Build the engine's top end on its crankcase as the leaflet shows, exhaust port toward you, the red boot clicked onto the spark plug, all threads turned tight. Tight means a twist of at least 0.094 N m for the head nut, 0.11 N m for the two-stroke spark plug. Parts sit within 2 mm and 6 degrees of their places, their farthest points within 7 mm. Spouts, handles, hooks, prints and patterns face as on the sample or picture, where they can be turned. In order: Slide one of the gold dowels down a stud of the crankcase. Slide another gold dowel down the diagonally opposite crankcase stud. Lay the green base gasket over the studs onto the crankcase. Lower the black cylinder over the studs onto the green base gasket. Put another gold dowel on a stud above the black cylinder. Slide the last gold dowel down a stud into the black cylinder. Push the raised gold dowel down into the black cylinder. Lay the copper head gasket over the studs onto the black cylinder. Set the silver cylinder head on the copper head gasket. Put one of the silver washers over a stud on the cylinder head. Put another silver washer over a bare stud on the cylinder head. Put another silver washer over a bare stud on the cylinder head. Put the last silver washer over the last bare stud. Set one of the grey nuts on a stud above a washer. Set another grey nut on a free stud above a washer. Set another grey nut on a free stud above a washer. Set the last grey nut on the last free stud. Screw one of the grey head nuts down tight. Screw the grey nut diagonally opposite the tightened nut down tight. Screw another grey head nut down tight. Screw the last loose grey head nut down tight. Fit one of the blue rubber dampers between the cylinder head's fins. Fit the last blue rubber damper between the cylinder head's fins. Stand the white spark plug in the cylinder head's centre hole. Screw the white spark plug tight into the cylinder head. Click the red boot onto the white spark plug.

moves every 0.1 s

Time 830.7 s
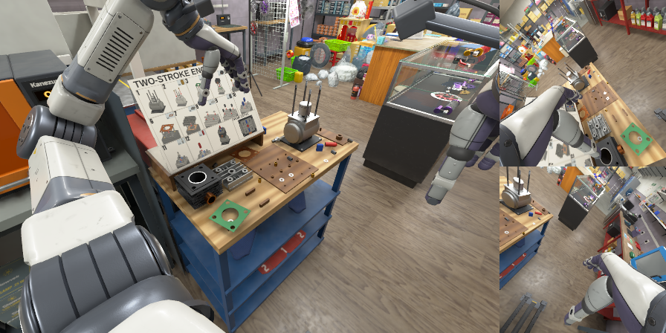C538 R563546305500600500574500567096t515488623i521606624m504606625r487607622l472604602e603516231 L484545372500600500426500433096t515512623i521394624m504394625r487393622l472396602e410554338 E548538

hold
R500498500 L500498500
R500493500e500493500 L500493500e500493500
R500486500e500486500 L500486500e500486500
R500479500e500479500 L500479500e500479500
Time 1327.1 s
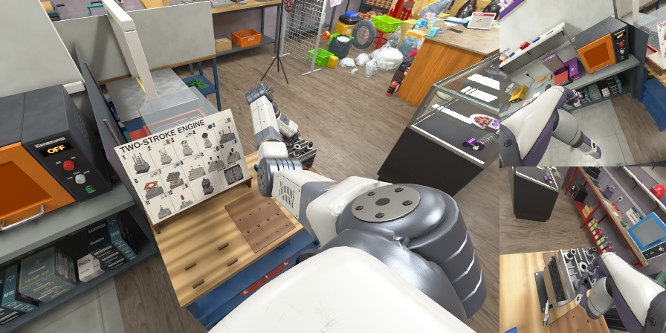C546 R532643414500600501597500475001t517535606i518558608m507545563r490542556l478541551e516603338 L355575210512598512570500429096t515512623i521394624m504394625r487393622l472396602e401582136 E456547

hold
R500500501499499501500t503517489i504483489
R501500501499496501500t500499500i500499500
R501500502500485501500t500498500i500502500
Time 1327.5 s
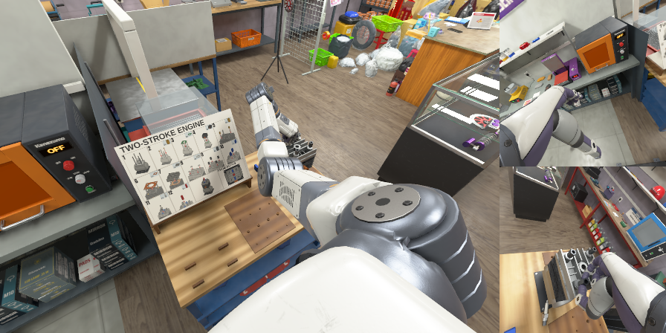C546 R532643414500600500597500477002t517535607i518558608m507545563r490542556l478541551e517604338 L355575210512598512570500429096t515512623i521394624m504394625r487393622l472396602e401582135 E456547

R501500502500472500500t500496500i499505500
R501500501500457500500t500494499i499507499m500499503r500499502l500499501
R501500500500447500500t501495500m500499507r500497503l501497503e531540467
R501500500500442500500t501498500i500502500m500498507r500499506l500498505
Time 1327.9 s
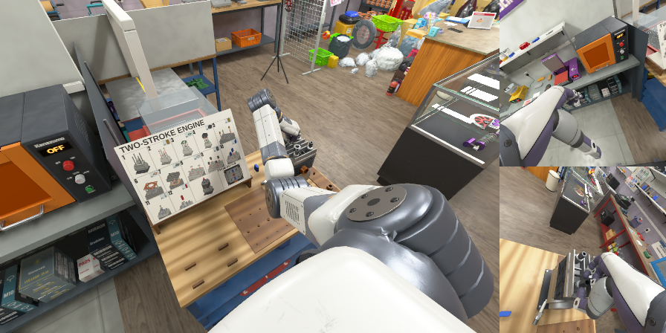C547 R533643414500600500597500526011t517529606i518565607m507544566r490541558l478540552e523615328 L355575210512598512570500429096t515512623i521394624m504394625r487393622l472396602e401582135 E456547

R501500500500440500500m499500506r500499504l500499503
R500500501500440500500t500501500m499500505r500500503l500500502
R501500502500440500500r500500502l501500502e551512479
R501500502500440501500m500500502r500500502
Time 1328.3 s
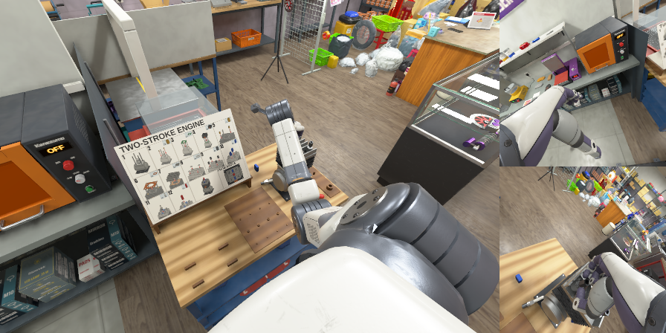C546 R533643415501600499550500587010t517529606i518565608m506543573r490540563l478539556e540624318 L355575210512598512570500429096t515512623i521394624m504394625r487393622l472396602e401582135 E456547

R501500502500441501500r500500502
R500500502500441501500r500500502l500500502
R500500502500440501500r500500502
R500500502500440502500
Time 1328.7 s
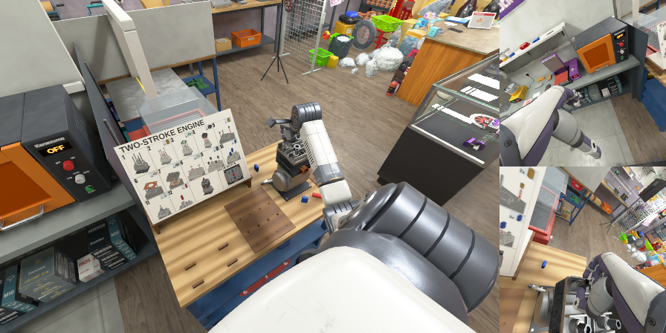C546 R532643415502600499483501599010t517529606i518565608m506543574r490540565l479539558e559621318 L355575210512598512570500429096t515512623i521394624m504394625r487393622l472396602e400582135 E456547

R500499502499440502500l500500501
R500500502499440501500e514468531
R499499501499440501500
R498500501500440502500
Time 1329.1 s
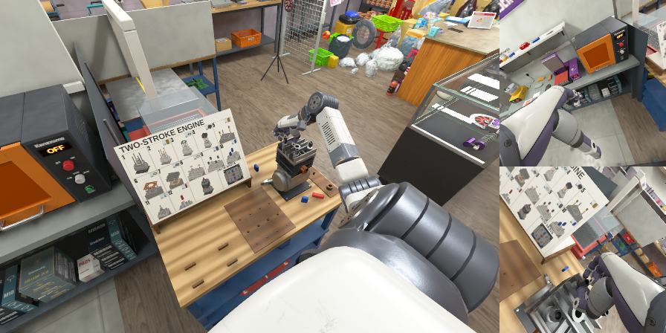C546 R532644416502600499413502549010t517529606i518565608m506543574r490540566l478539560e566609328 L355575210512598512570500429096t515512623i521394624m504394625r487393622l472396602e400582135 E456547

R499499501500442502500
R500499500500449501500
R500498500500459500500
R500499499500476500500
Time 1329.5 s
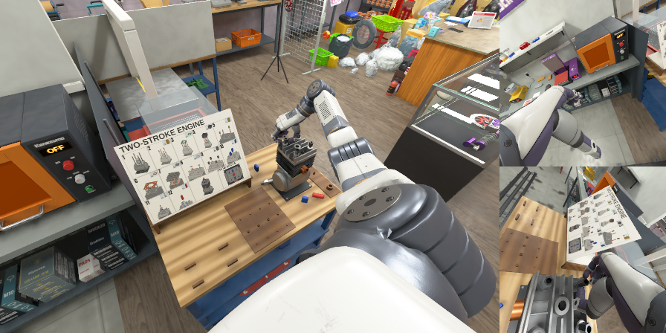C547 R532643416500600500401500483010t517529606i518565608m506543574r490540566l478539560e558593343 L355575210512598512570500429096t515512623i521394624m504394625r487393622l472396602e400582135 E456547

R500499499500489500500
hold
hold
hold
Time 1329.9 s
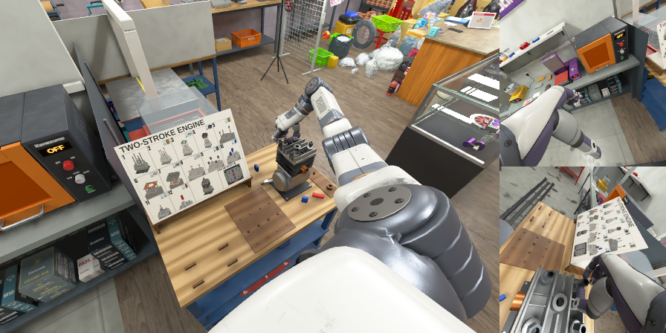C546 R532643416500600500403500474010t517529606i518565608m506543574r490540566l478539560e555590346 L355575210512598512570500429096t515512623i521394624m504394625r487393622l472396602e400582135 E456547

R500501501500501500500t500505500i500495500
R499501501500502500500
Ri500495500
R500500500500504500500t500497500i501495500
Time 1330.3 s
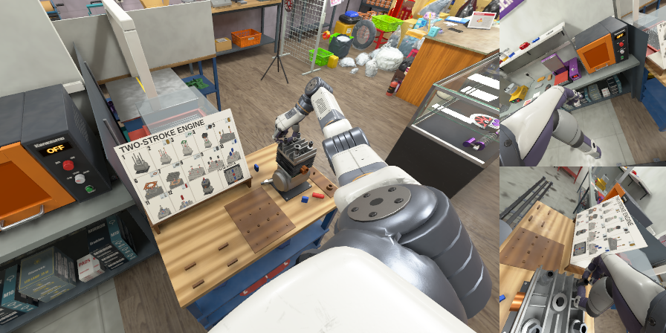C547 R532643416500600500403500476004t517533607i518561608m506543574r490540566l478539560e556590346 L355575210512598512570500429096t515512623i521394624m504394625r487393622l472396602e400582135 E456547

R500500500500514500500i501495500
R501500500500528500500t501503498i501495498
R502500500500542500500t501514493i502488492m500500498r500501498l501501498
R502500499500553500500t503524487i504481485m500500497r500500497e525543457
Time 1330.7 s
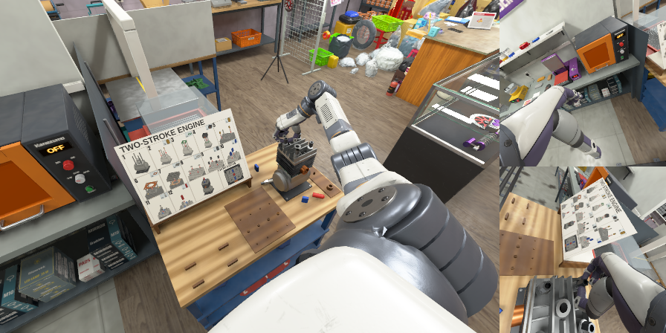C547 R532643416501600499400501507003t517532606i518557607m506543573r490540565l479539559e563599338 L355575210512598512570500429096t515512623i521394624m504394625r487393622l472396602e401582135 E456547

R502500499500558500500t505529480i507475478m500500497l501500497
R501499499501560500500t506529479i507474477m500500497r500500497l500500498
R501499498501560500500t506531477i507472476m500500497r500500497l500500498e498534464
R500500498501560500500m500500497r500500497l500500498
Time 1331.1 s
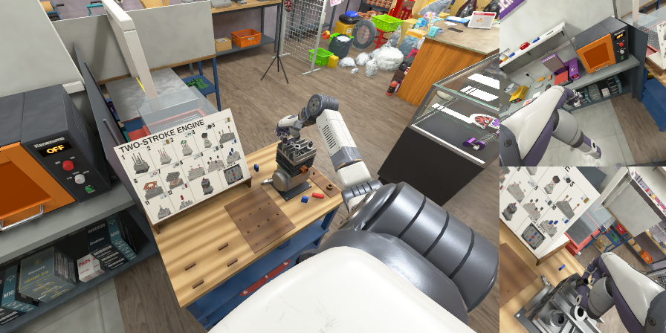C546 R533643416500600499433501575001t516535606i518558608m506544569r490540561l479540556e567613323 L355575210512598512571500429096t515512623i521394624m504394625r487393622l472396602e400582135 E456547

R500500499500560500500i508471474m500500497r500500497l501501498
R499500499500560499500t507529476m500500497l501501498
R499500500500560499500m500500497r500501497l500501498
R498500500500561499500
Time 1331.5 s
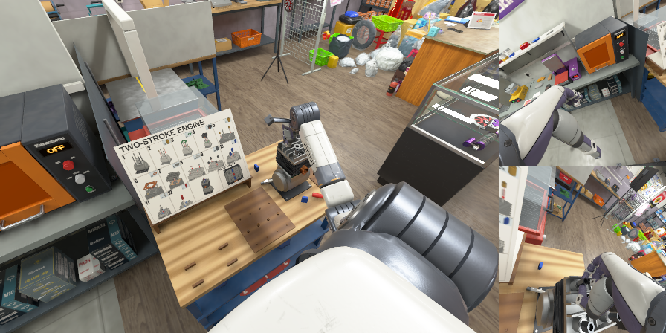C546 R533643415500600500505500600001t516535606i518558608m506544565r491541558l479541553e556622317 L355575210512598512571500429096t515512623i521394624m504394625r487393622l472396602e400582135 E456547

R498500500500561499500m500501498r499501498l500500498
R498500500499561499500
R498500501499560500500
R498500501499560500500m500501499r500502499l500501499
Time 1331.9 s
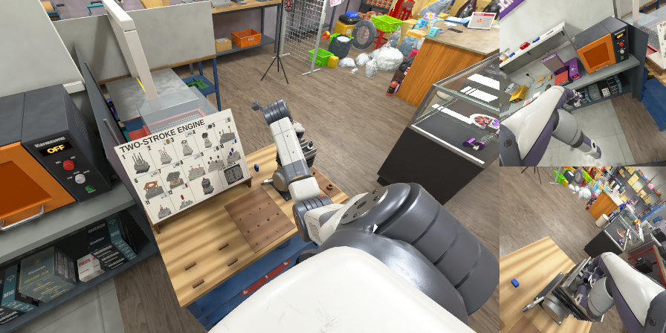C546 R533643415500600500568500573001t516535606i518558608m506545564r490541557l479541552e536622322 L355575210512598512570500429096t515512623i521394624m504394625r487393622l472396602e400582136 E456547

R498500502499561499500
R498500502499559499500
R498500502499551499500
R499499502499541500500
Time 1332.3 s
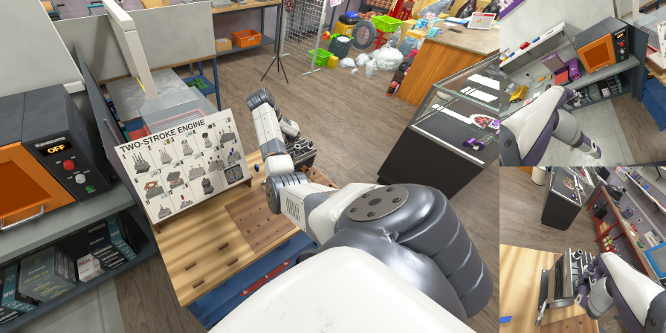C546 R533643414500600501600500497001t516536606i518558608m506545563r490543556l478542551e520610334 L355575210512598512570500429096t515512623i521394624m504394625r487393622l472396602e401582136 E456547

R500499502499525500500
hold
hold
hold
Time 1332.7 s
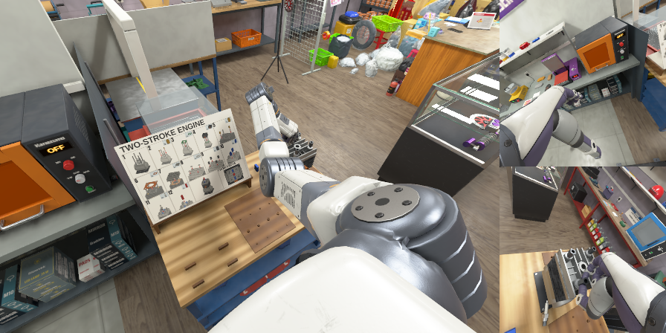C546 R532643414501600500597499475001t516536606i518558608m506545563r490543556l478542551e518603338 L355575210512598512570500429096t515512623i521394624m504394625r487393622l472396602e401582135 E456547

R501500500500500500500
hold
hold
hold
R501500501499499501500t504519487i505479486
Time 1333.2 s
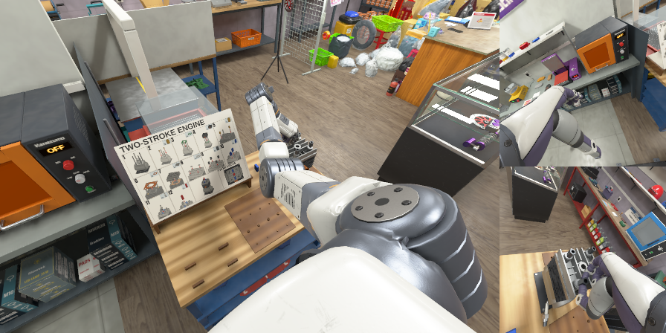C546 R532643414501600501597499475001t516536606i518558608m506545563r490543556l478542551e518604338 L355575210512598512570500429096t515512623i521394624m504394625r487393622l472396602e401582135 E456547

R501499502499496501500t501504498i501496498
R501499502499485501500t500498500i500502500
R501500502499472501500t500496500i499504500
R502500502499457501500t500494500i499507500m500499502r500499501l500499501
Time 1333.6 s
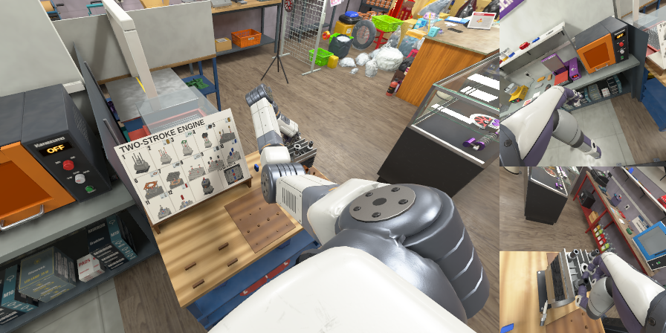C546 R532643414500600500600500492005t516533607i518560608m506545563r490543556l478542551e519608335 L355575210512598512570500429096t515512623i521394624m504394625r487393622l472396602e401582135 E456547

R502500502500447500500t501494500m500499505r500499502
R501500501500441500500t502497500i500503500m500500506r500498506l500499504
R500499500500440500500t501500500m500500506r500499504e546528469
R501499501500440500500i500499500m500500505l501499506
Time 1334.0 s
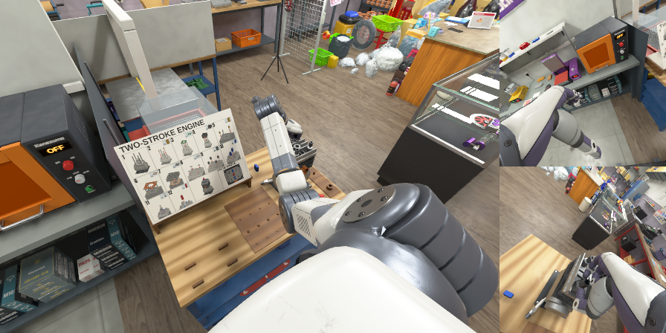C546 R533643415500600499580500560012t517528607i518565608m506545569r490541561l478540554e532621323 L355575210512598512570500429096t515512623i521394624m504394625r487393622l472396602e400582135 E456547

R501500501500440501500t500501500m500499505r500498503
R501500502500440501500r500498503l501499504
R500499502500440501500i500500499r500499503l500500502
R500499502500440501500l500500501
